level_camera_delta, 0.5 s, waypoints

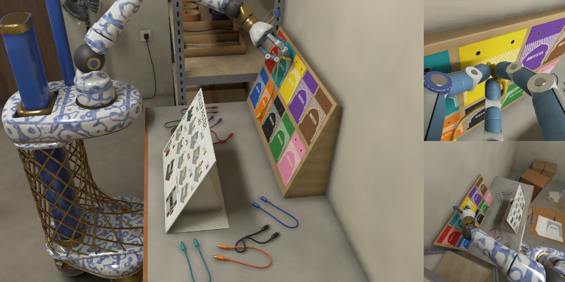R 251 617 1415, 69 52 -50, -64 12 -76, 8, tips 0 -13 146, 11 3 149, -11 4 149. Base. Camera 963, 0 57 82, 100 1 0

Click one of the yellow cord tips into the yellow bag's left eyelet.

R501500500500500499492t500500500i488499495m512498495 B500500500
